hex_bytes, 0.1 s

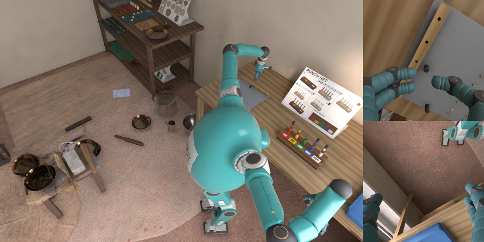R 572 1068 411, 0 100 0, -7 0 100, 126, tips 0 -75 146, 12 74 147, -12 74 147. L 569 1192 1485, 3 100 6, -45 6 -89, 21, tips 0 20 129, 12 -18 131, -12 -18 131. Base. Camera 1306, 0 75 66, 100 0 0

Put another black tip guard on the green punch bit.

80080080080080080000080080080080080080080080080078F79A8138097FE80AD52800800800800800800800800800800800800
